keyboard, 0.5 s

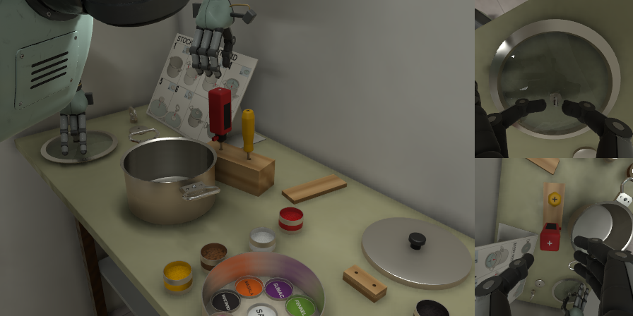R -44 300 1006, 0 100 0, -47 0 -88, 58, tips 0 -39 145, 23 37 146, 0 37 146, -23 37 146. L -446 556 1153, -2 100 1, -20 -1 98, 20, tips 0 20 129, 23 -102 129, 0 -18 130, -23 -101 131. Base. Camera 588, 0 47 88, 100 0 0

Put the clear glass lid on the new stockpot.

L> f3 x3 thumb 0 -3 0 middle 0 3 0
